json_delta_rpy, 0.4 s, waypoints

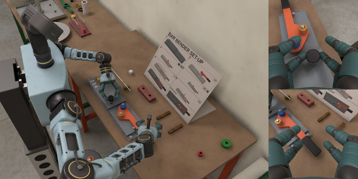R 407 -263 164, 43 70 -57, 85 -53 0, 47, tips 19 -32 131, 19 31 131, -19 30 131, -19 -31 131. L 317 29 91, -12 -80 -58, -99 15 0, 45, tips 19 31 131, 19 -31 131, -19 -19 130, -19 20 130. Base. Camera 84 -869 1145, 26 63 -73, 93 -38 0

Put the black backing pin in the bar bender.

{"right": {"position": {"x": 0.3, "y": 0.0, "z": -0.2}, "thumb": {"thumb_x": 0.0, "thumb_y": 0.2, "thumb_z": 0.0}, "index": {"index_x": 0.0, "index_y": 0.3, "index_z": 0.0}, "middle": {"middle_x": 0.0, "middle_y": -0.1, "middle_z": 0.0}, "ring": {"ring_x": 0.0, "ring_y": 0.2, "ring_z": 0.0}}, "left": {"position": {"x": 0.0, "y": 0.0, "z": -10.0}, "rotation": {"roll": 0.0, "pitch": 0.1, "yaw": 0.1}, "thumb": {"thumb_x": 0.0, "thumb_y": 0.2, "thumb_z": 0.0}, "middle": {"middle_x": 0.0, "middle_y": 17.4, "middle_z": -7.0}, "ring": {"ring_x": 0.0, "ring_y": -17.5, "ring_z": -7.1}}, "base": {"forward": -0.1, "left": -0.2, "turn_left": 0.0}}
